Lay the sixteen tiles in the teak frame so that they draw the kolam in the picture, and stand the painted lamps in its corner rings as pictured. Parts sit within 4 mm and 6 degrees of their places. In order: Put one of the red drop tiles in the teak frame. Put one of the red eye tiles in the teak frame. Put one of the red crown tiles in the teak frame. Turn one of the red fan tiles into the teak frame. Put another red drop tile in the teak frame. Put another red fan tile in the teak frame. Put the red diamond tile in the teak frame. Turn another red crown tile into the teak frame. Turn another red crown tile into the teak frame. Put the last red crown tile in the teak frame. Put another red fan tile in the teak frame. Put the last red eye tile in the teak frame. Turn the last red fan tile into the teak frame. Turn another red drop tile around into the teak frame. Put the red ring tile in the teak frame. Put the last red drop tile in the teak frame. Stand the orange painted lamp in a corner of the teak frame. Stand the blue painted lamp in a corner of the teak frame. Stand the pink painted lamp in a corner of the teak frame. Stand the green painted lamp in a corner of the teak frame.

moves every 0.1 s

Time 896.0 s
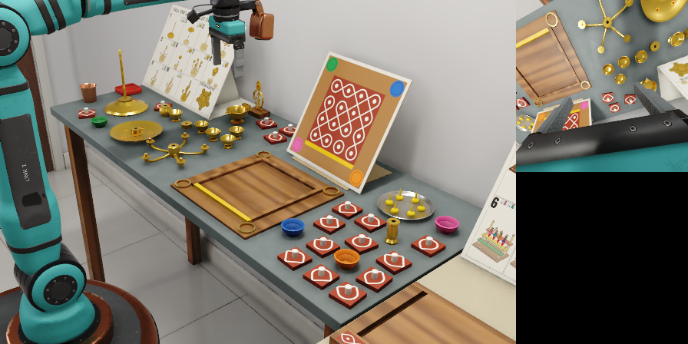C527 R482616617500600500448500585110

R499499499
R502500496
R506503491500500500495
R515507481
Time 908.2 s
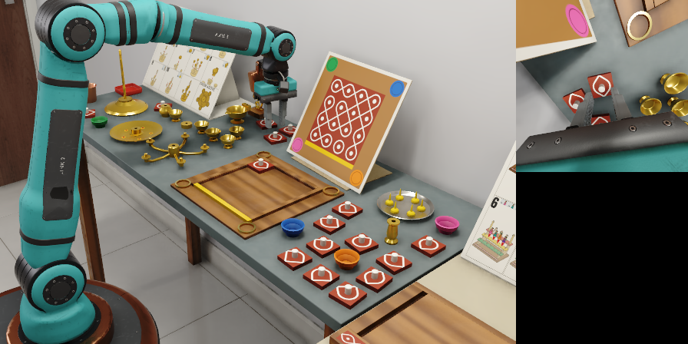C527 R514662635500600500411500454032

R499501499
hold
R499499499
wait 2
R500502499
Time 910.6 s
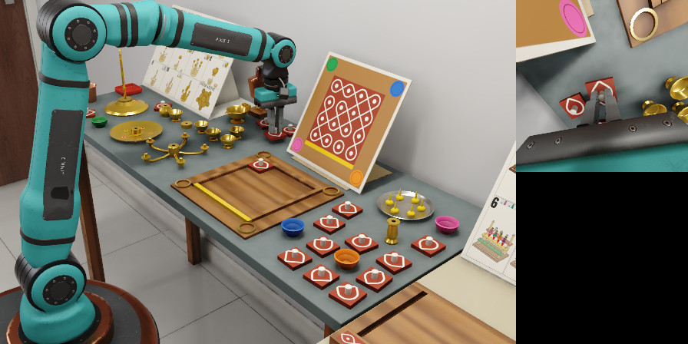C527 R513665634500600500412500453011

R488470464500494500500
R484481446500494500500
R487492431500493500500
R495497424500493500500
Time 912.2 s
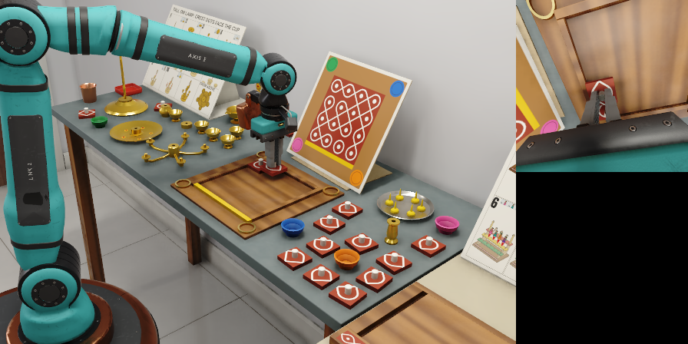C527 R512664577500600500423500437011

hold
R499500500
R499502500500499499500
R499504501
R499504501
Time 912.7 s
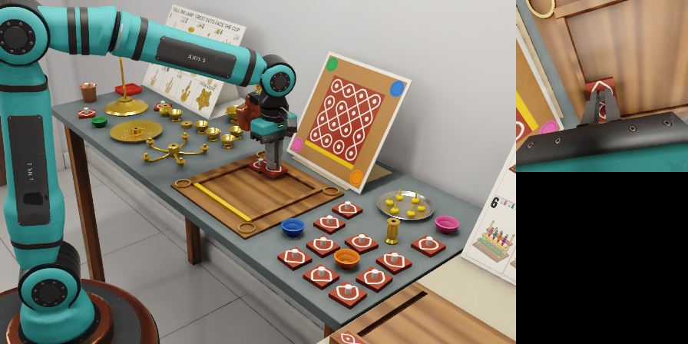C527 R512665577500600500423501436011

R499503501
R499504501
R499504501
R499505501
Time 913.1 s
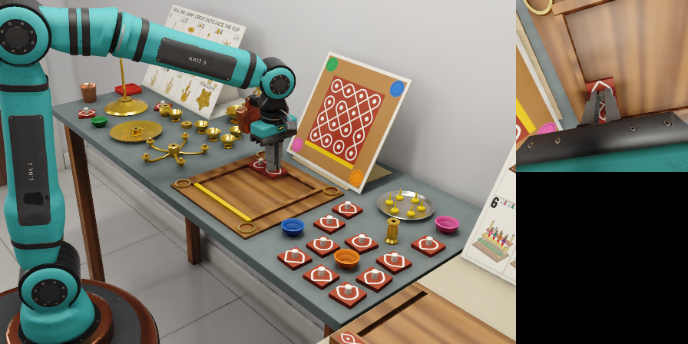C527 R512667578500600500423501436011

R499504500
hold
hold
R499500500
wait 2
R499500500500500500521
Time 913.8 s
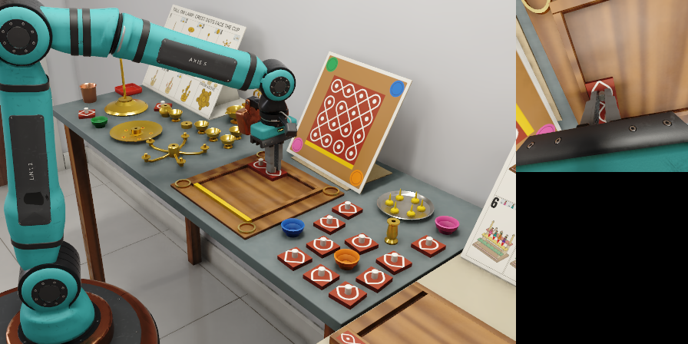C527 R512668578500600500423501436011

hold
hold
hold
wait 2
R499491500500502500500
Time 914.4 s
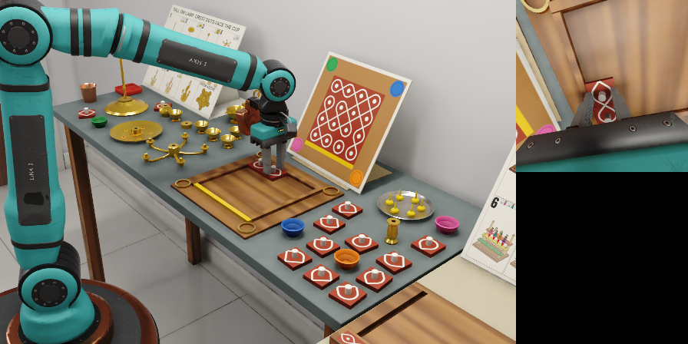C527 R512668578500600500423500436032

R499483498500506500500
R500475490500512500500
R501473477500519500500
R504477457500527500500
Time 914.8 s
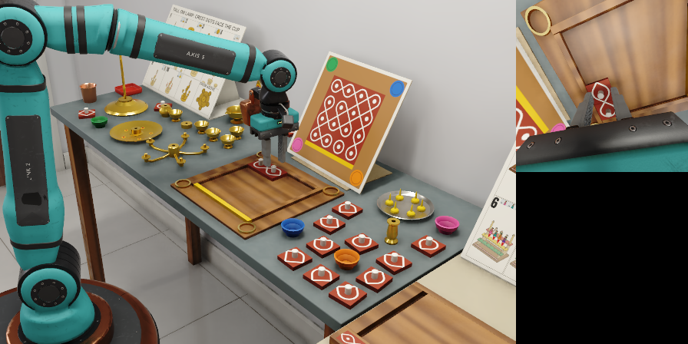C527 R513660573500600500414500449032

R505484439500533500500
R507492427500538500500
R507497423499540500500
R507499422499541500500
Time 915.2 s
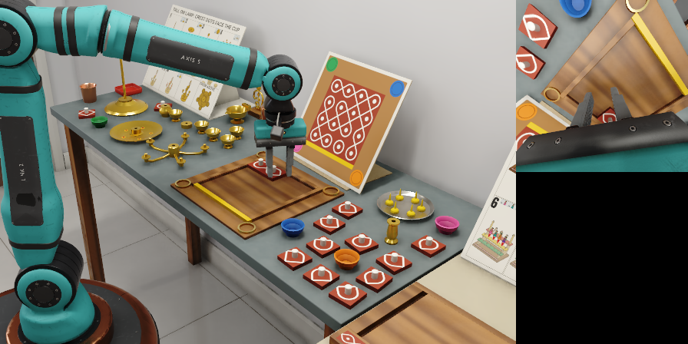C527 R515657548500600501400500493032

R507499421499541500500
R507499421499542500500
R507499421499542500500
R507500421499540500500
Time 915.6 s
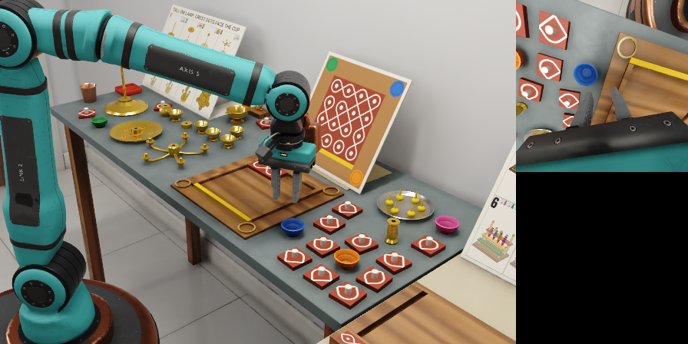C527 R519657521500600501409499542032

R507500422499538500500
R506502428499533500500
R505504437498527500500
R503508453498519500500
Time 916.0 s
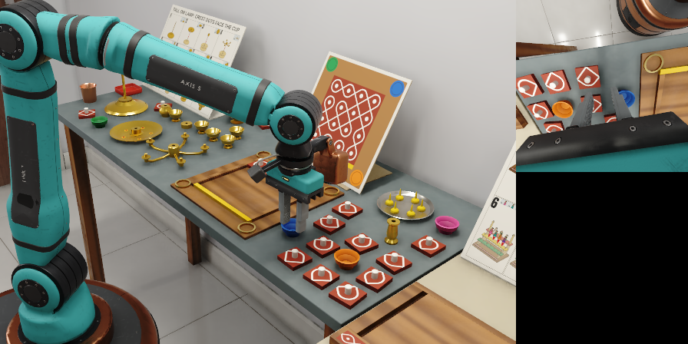C527 R521658497500600501432499574032

R502511468498512500500
R501511484499506499500
R500509493
R499506499
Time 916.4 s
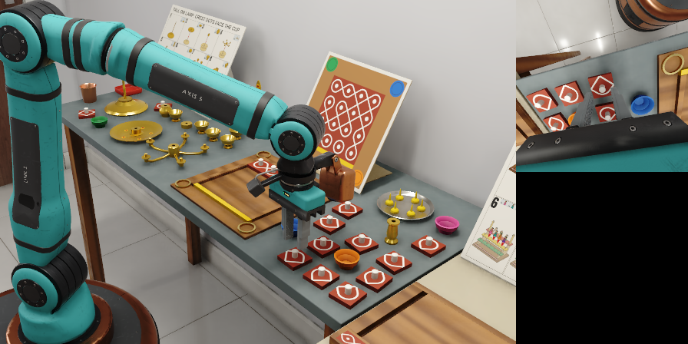C527 R522662490500600500439500579032

hold
R499501501
hold
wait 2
R499502500
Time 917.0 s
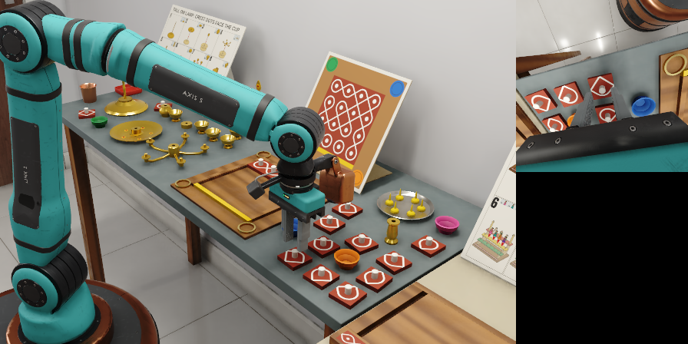C527 R522663491500600500438500579032

R500506501
R500511501
R500514501
R499513501
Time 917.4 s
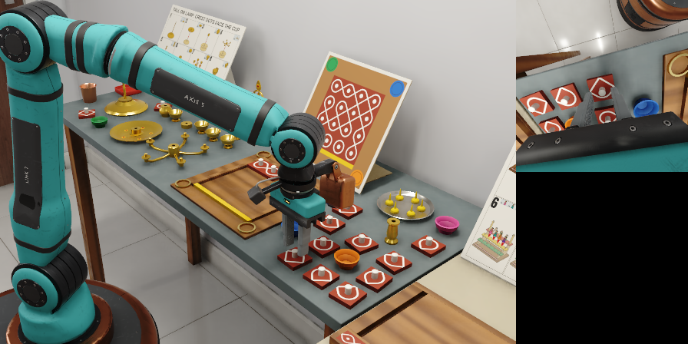C527 R522667491500600500438500579032

R499509501
R498504501500500500500
hold
hold
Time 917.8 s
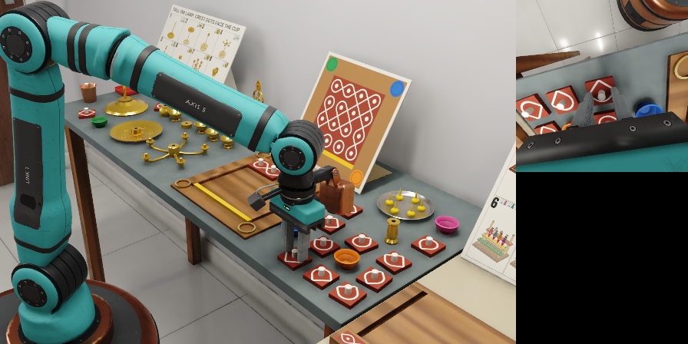C527 R522670491500600500438500579032

R499498500500500500468
hold
hold
hold
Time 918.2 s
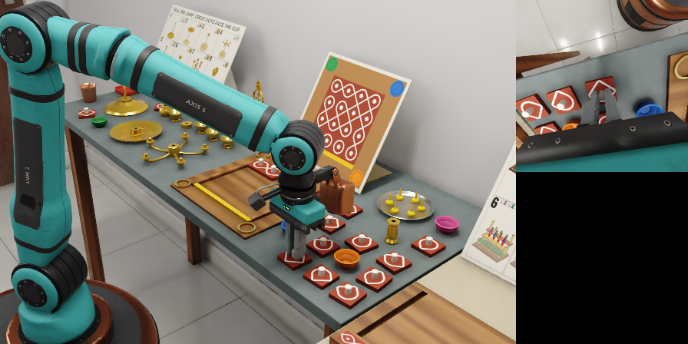C527 R522670491500600500438500579011

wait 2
R499492500
R499485501
R499474507
R499468517
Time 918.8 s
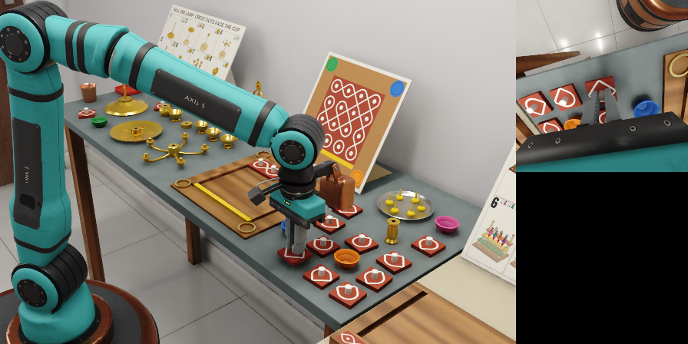C527 R522666491500600500438500579011

R498470535
R498478552500499500500
R498488566
R498494572
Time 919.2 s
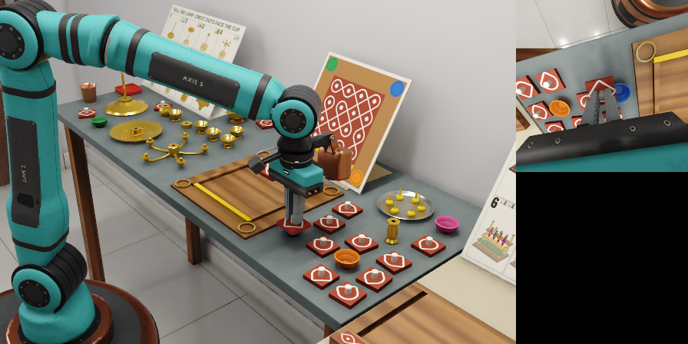C527 R522657507500600499438501578011

R498498574
R498499574501499500500
R498499574
R498499574
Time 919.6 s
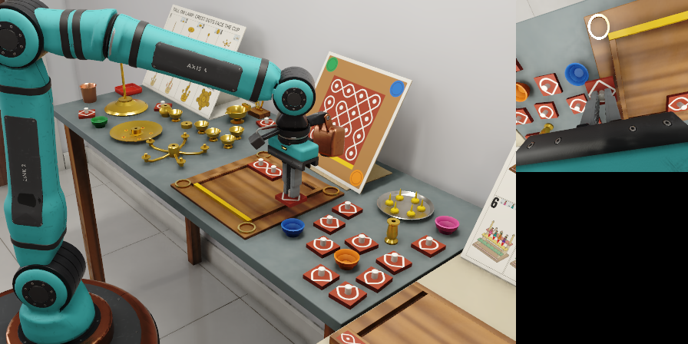C527 R521657533500600499437501578011

R498499573
R498500572501499500500
R498504564
R498507554
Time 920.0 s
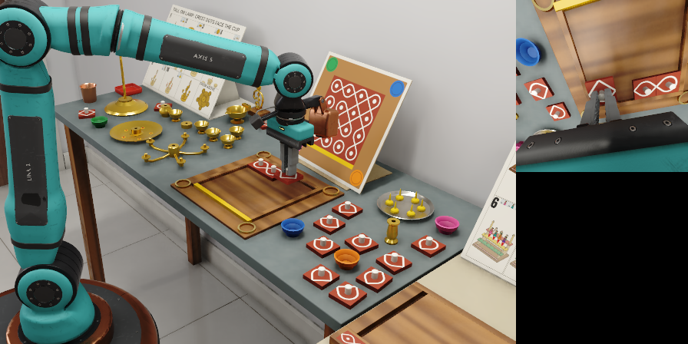C527 R521657557500600499436501577011

R498511537
R499513522
R499512510
R499509503
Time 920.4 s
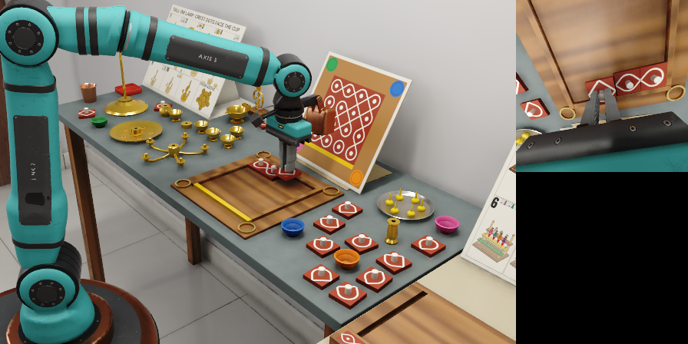C527 R520662568500600500436500577011

R499506501
hold
hold
hold
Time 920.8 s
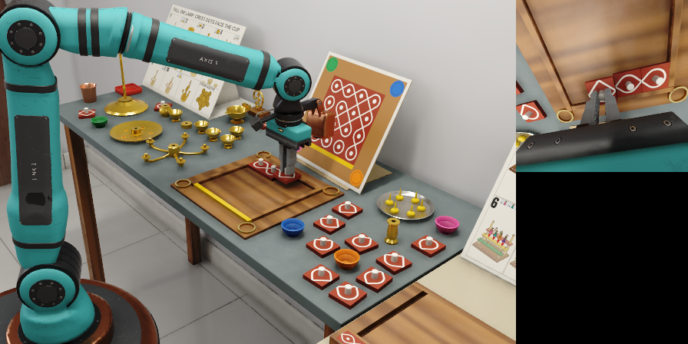C527 R520664568500600500436500577011

R499499500
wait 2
R499500500
R499502500
R499504500
R499504501
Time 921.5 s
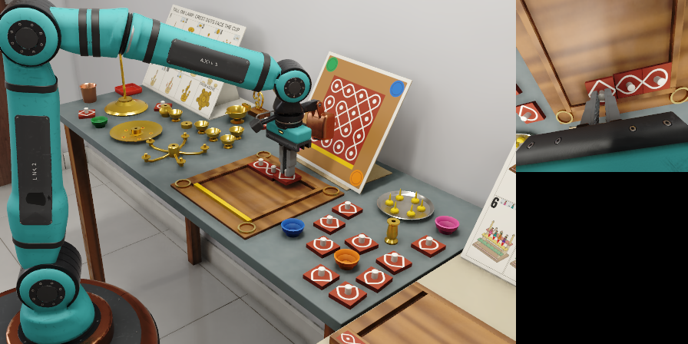C527 R520665568500600500436500577011

R499503501
R499503502
R499504501
R499505501
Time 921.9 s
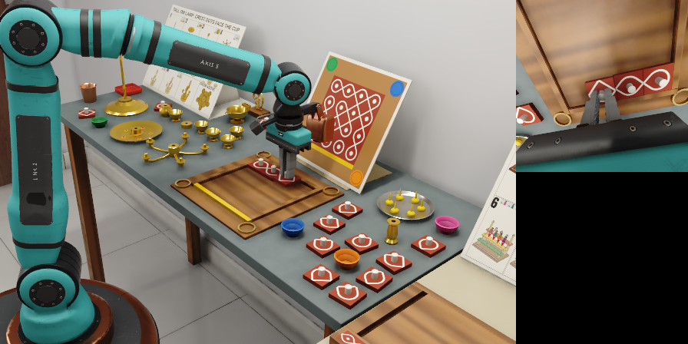C527 R520667568500600500436500577011

R499504501
hold
hold
R499500500500500500521
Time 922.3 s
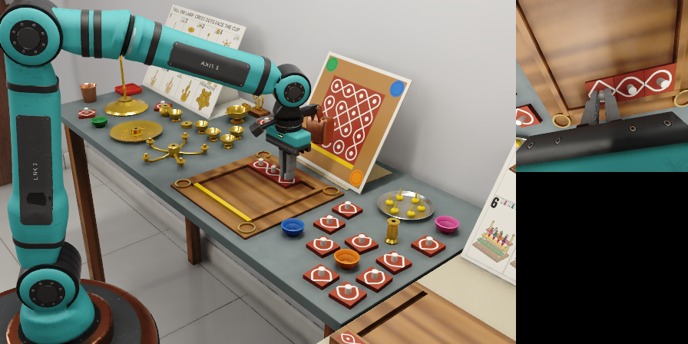C527 R520668568500600500436500577011

hold
hold
hold
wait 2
R499492500500501499500
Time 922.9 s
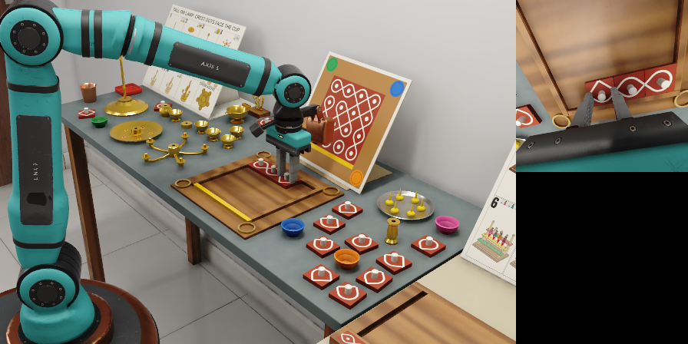C527 R520668568500600500436500577032

R499484499500504499500
R501475492500508499500
R503472481500512500500
R508477462500516500500
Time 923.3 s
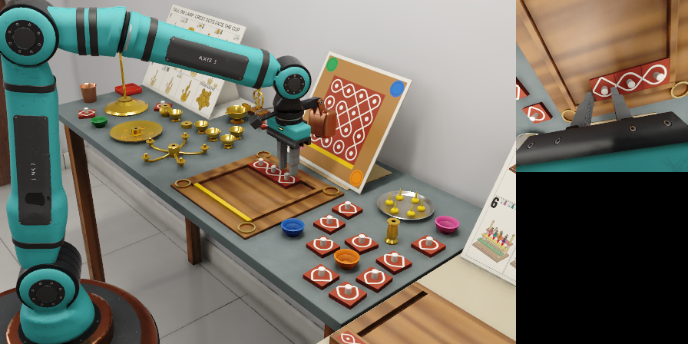C527 R521661566500600500442500582032

R511484445500520500500
R514492433500525500500
R515496428500528500500
R516499427500530500500
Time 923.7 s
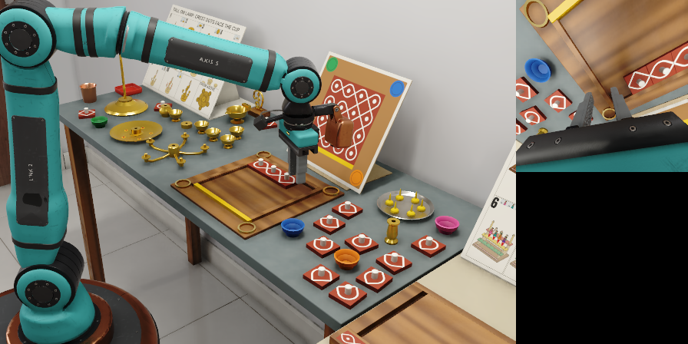C527 R526657545500600501467499595032

R516499426499531500500
R515499426499531500500
R515499426499531500500
R515499426499531500500
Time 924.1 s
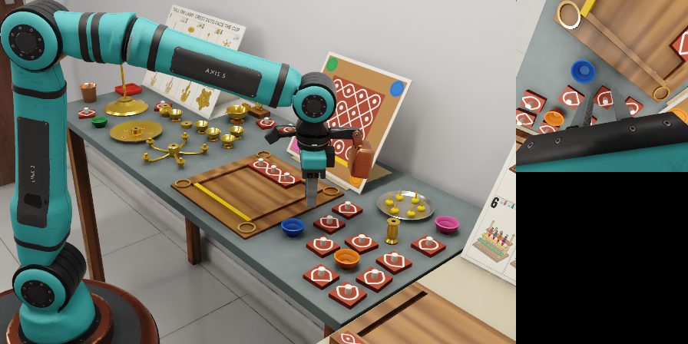C527 R532657519500600501505499600032

R515499426499531500500
R515499426499531500500
R515499426499530500500
R515500426499528500500
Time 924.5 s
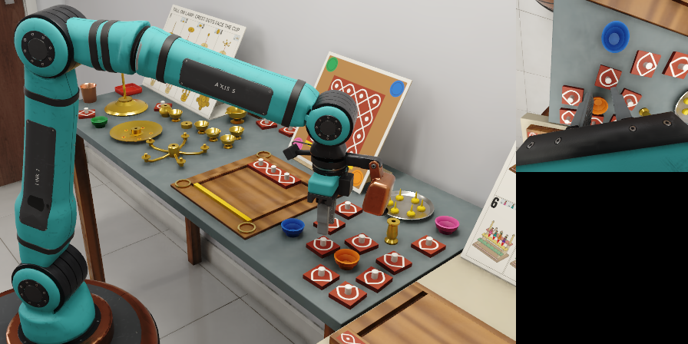C527 R538657493500600501541499591032

R515500428499525500500
R514502435499521500500
R512504444499517500500
R508507460499512500500
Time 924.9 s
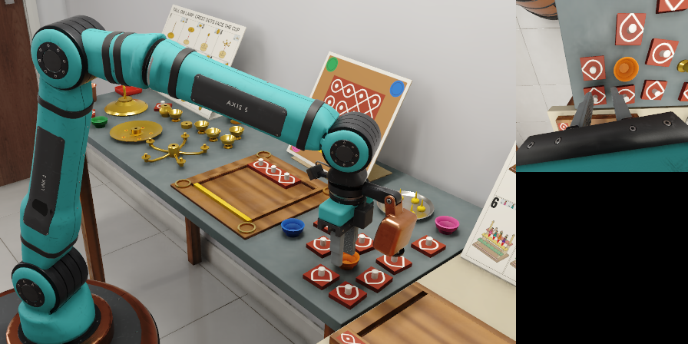C527 R543658470500600501565499576032

R505510474499508500500
R502510488
R500509495
R499505499499500500500
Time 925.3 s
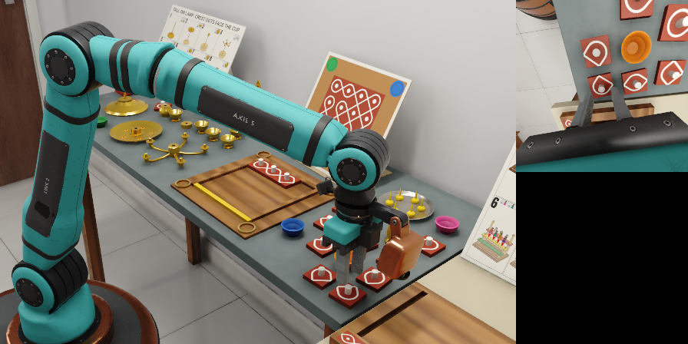C527 R545662463500600501570499571032

R499502500
R499500500
hold
hold
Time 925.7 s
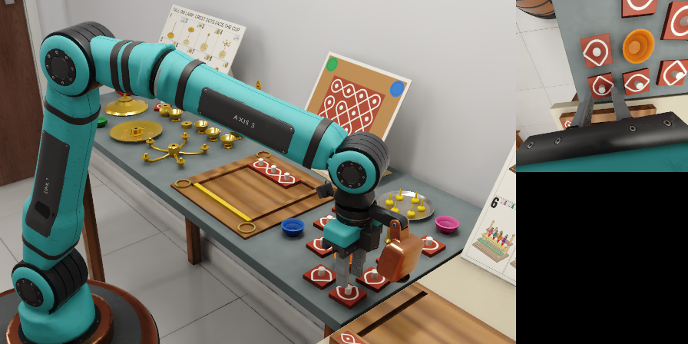C527 R545663463500600500570500572032

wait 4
R498498501
hold
hold
hold
R499502501
R499506501
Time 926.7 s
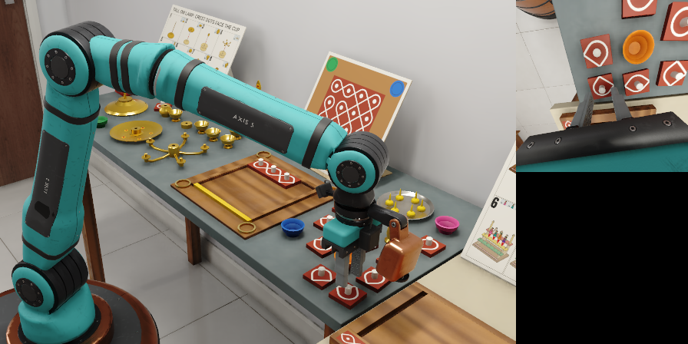C527 R545663463500600500570500572032

R499512501
R499515501
R499513501
R499509501
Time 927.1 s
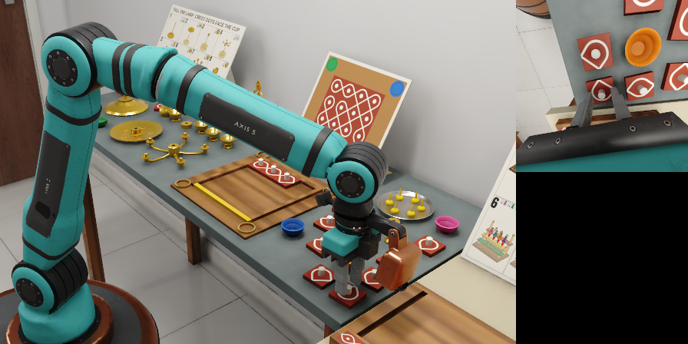C527 R545668463500600500570500572032

hold
hold
R499499500
R499499500500500500468
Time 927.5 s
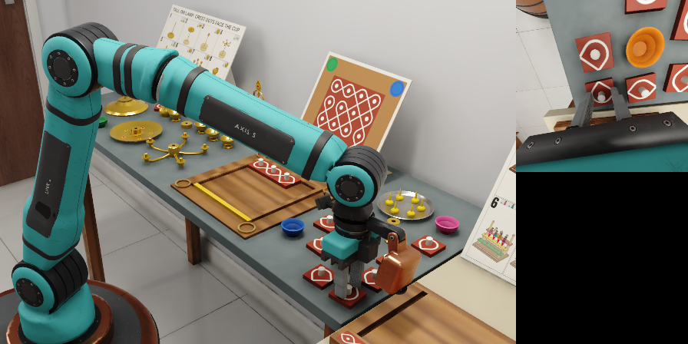C527 R545669463500600500570500572032

hold
hold
hold
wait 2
R499491500500498500500
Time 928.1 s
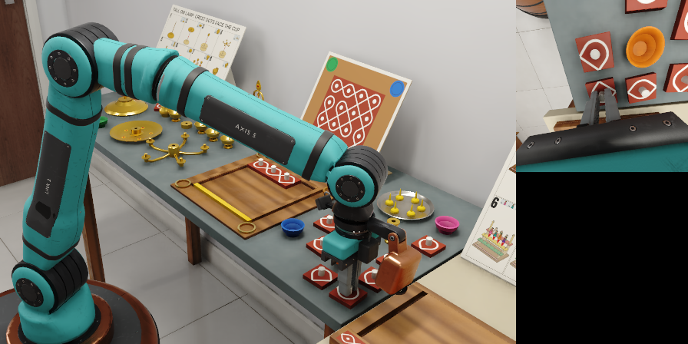C527 R545669463500600500570500572011

R498483502500495500500
R497472508500491500500
R495467519500486500500
R493470538500480500500
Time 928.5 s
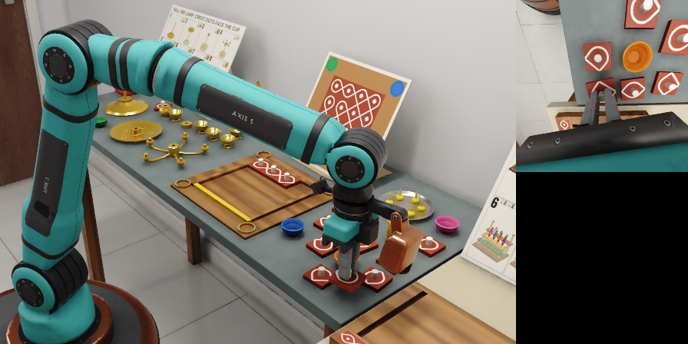C527 R544661467500600500560500580011

R490479556500475500500
R487489569500471500500
R486494574501468500500
R486498575501467500500
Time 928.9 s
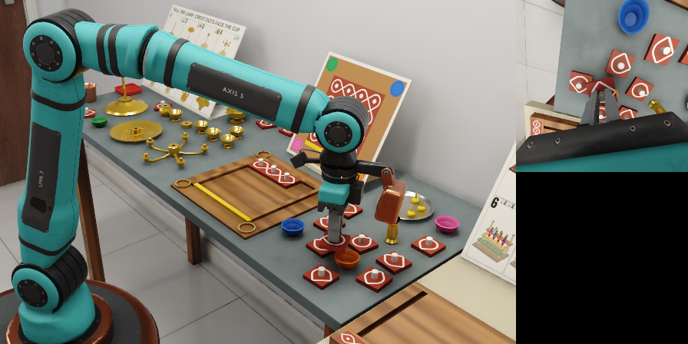C527 R540657491500600499529501596011

R486499575501466500500
R486499576501466499500
R486499576501466500500
R486499576501466500500
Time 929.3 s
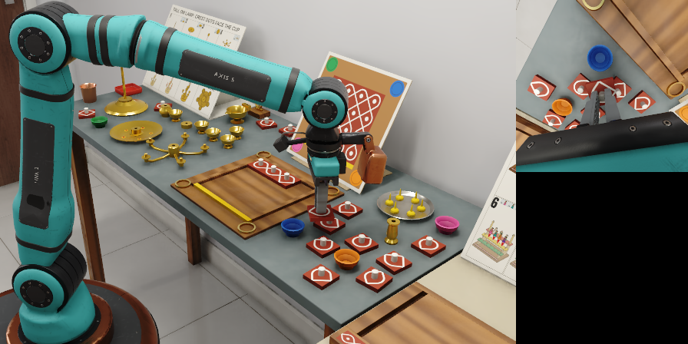C527 R535657517500600499487501599011

R486498576501467500500
R486499575501468500500
R487499574501471500500
R488503568501475500500
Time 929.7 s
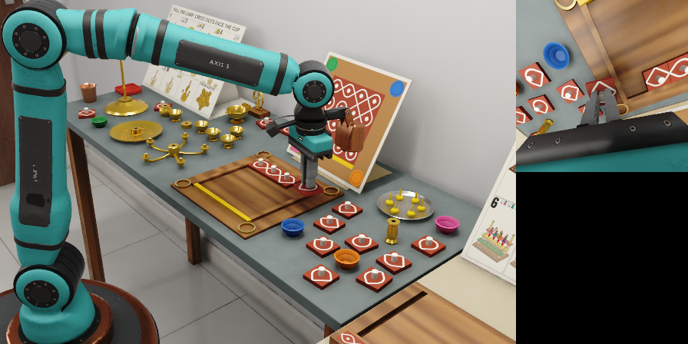C527 R531657543500600499451501587011

R489506558501480500500
R492511541501486500500
R495513526501491500500
R497513513
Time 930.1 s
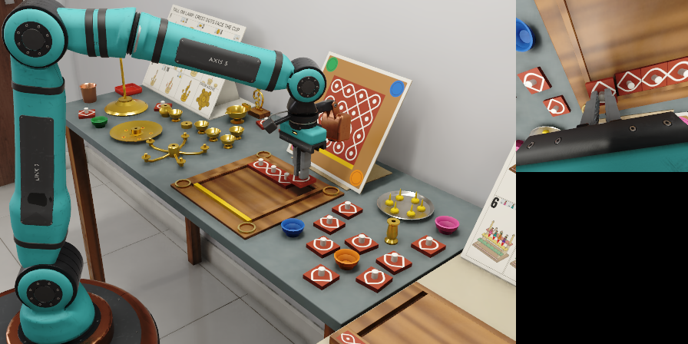C527 R528661557500600500437500578011

R498510505501498500500
R499506501
hold
hold
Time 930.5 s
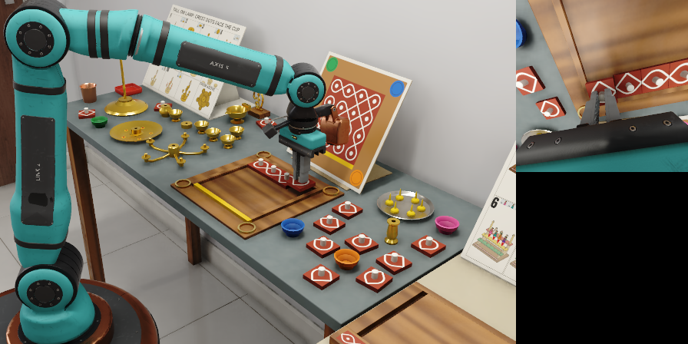C527 R528664558500600500436500577011

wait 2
R499500501
R499502501
R499504501
R499504501
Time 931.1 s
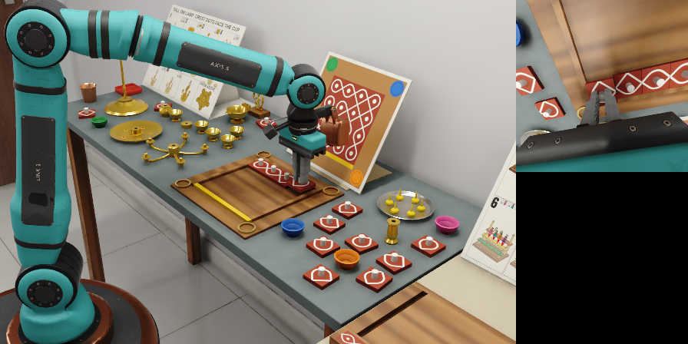C527 R528665558500600500436500577011

R499503501
R498503501
R498504501
R499505500
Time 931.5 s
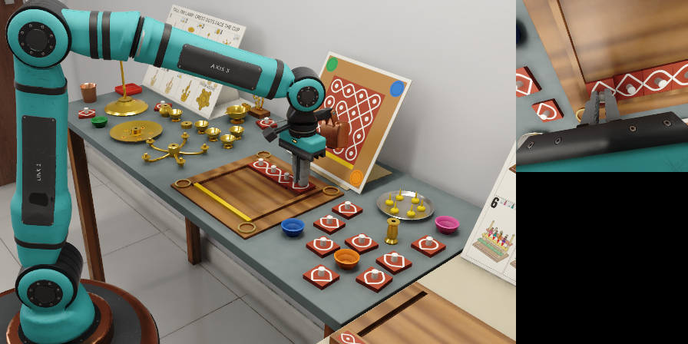C527 R528666558500600500436500577011

R499504500
hold
hold
R499499501500500500521
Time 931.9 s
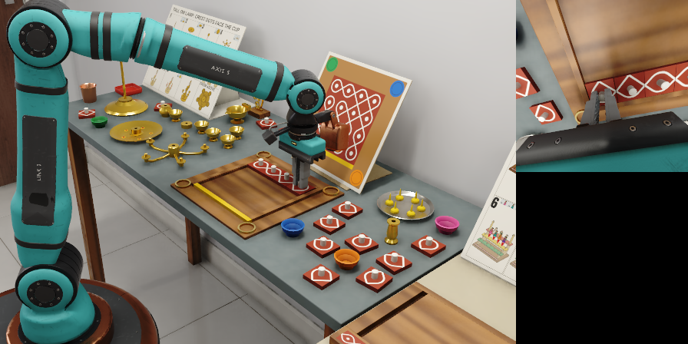C527 R528668558500600500436500577011

hold
hold
R499499500
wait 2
R499491500
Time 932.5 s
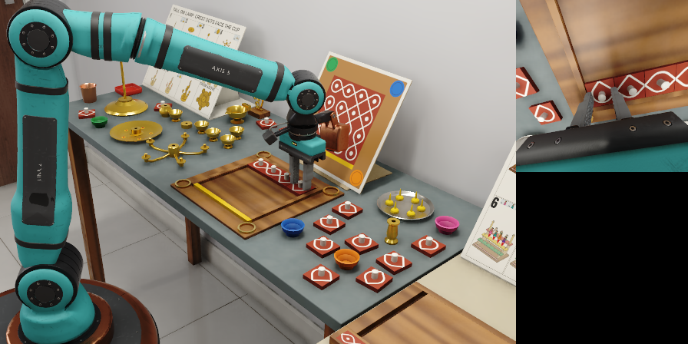C527 R528668558500600500436500577032

R500481499
R504467494500503500500
R511460487500508500500
R525464474500516500500
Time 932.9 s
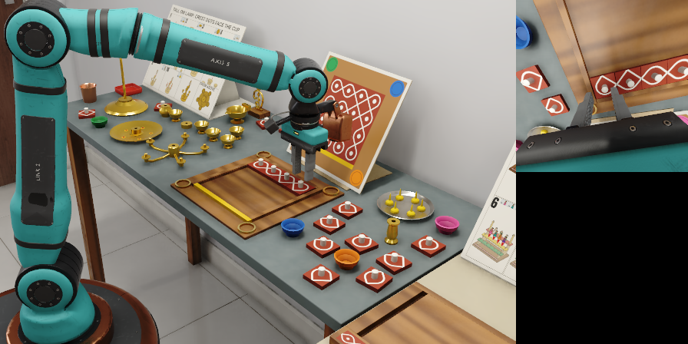C527 R530659556500600500439500579032

R539474461500523500500
R551487451500532500500
R556494447499539500500
R559498446499544500500
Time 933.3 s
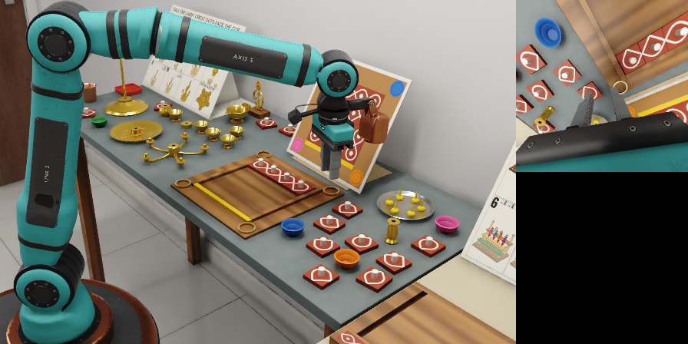C527 R546652542500600501470499595032

R560499447499545500500
R561499448499546500500
R561500449499546499500
R560500448499546499500
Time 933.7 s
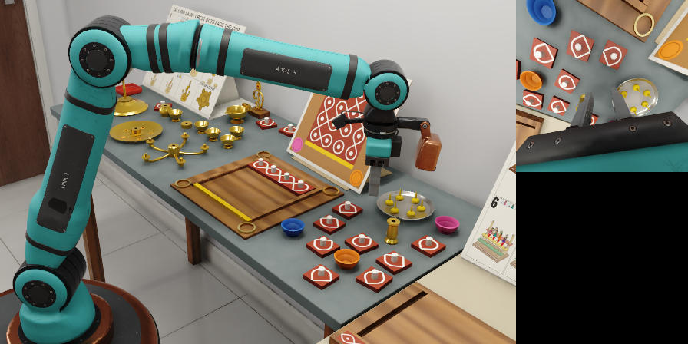C527 R567652523499600501525500597032

R558501448499544499500
R552506452500539500500
R543513459500533500500
R528520472499524500500
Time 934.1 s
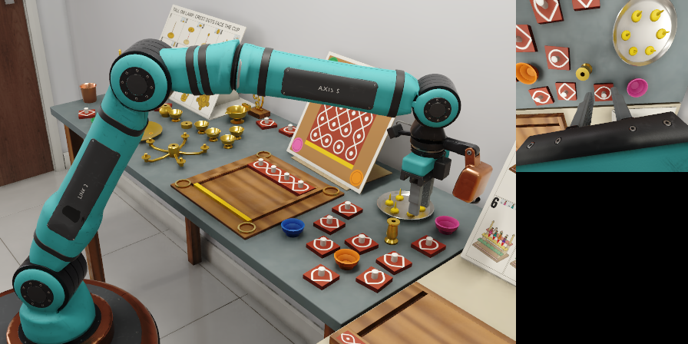C527 R587654506500600501568500573032

R514523484499515499500
R504520495499507499500
R500513499
R500507500
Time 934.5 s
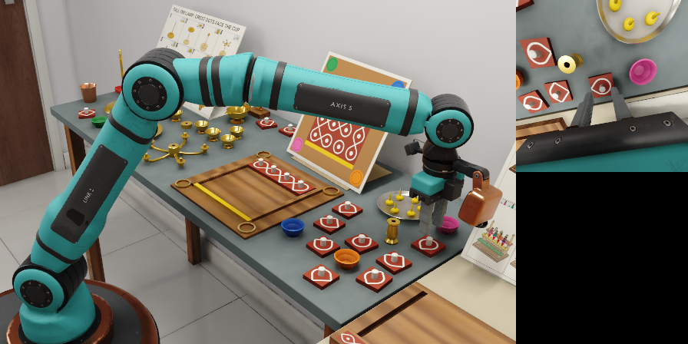C527 R591662502500600500577500563032

R499503500500500500500
R499501500
hold
hold
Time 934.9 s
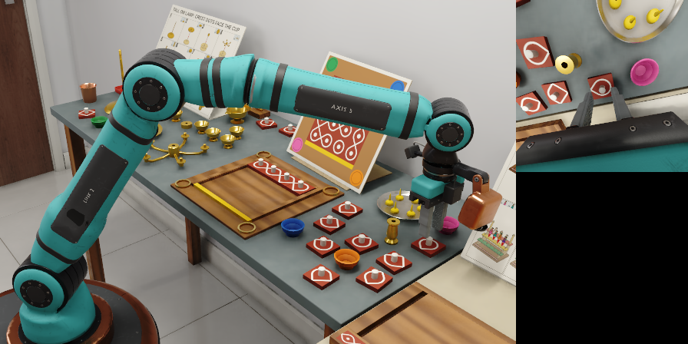C527 R591663502500600500577500563032

hold
R499502501
R499506501
R499511501
R499514500
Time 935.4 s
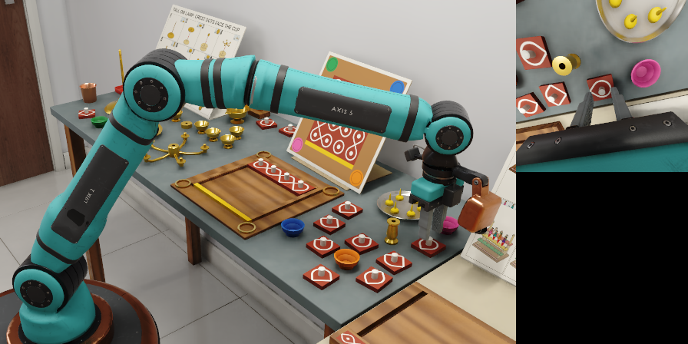C527 R591665502500600500577500563032

R499512500
R499509500
hold
hold
